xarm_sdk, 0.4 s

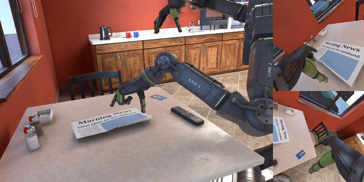R 424 56 346, 0 0 -100, 100 0 0, 96, tips 15 -12 123, 21 106 124, 4 106 125, -13 107 122, -28 104 102. L 456 422 101, 24 -3 -97, -91 -35 -22, 72, tips 15 12 123, 16 -106 124, 6 -44 74, -10 -40 66, -21 -39 60. Camera 108 993 393, 45 -83 -33, -89 -45 -6
right.set_servo_cartesian([423.5, 55.7, 345.8, -179.9, 0.1, 90.0])
right.set_gripper_position(850)
right.move_thumb(14.9, -12.0, 123.1)
right.move_index(21.1, 105.6, 124.2)
right.move_middle(3.9, 106.3, 125.3)
right.move_ring(-12.6, 106.7, 121.6)
right.move_little(-28.2, 104.3, 102.2)
left.set_servo_cartesian([456.2, 422.3, 100.9, -167.4, -6.5, -70.5])
left.set_gripper_position(634)
left.move_thumb(14.6, 11.9, 122.7)
left.move_index(15.6, -105.8, 123.6)
left.move_middle(6.0, -43.6, 74.2)
left.move_ring(-9.8, -40.1, 66.0)
left.move_little(-21.0, -39.0, 60.0)

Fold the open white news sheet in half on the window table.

left.set_servo_cartesian([457.0, 407.0, 96.9, -173.9, -4.3, -54.5])
left.set_gripper_position(632)
left.move_thumb(14.6, 12.0, 122.7)
left.move_index(15.5, -106.0, 123.5)
left.move_middle(6.0, -43.5, 74.1)
left.move_ring(-9.9, -40.2, 66.8)
left.move_little(-21.5, -39.1, 60.3)
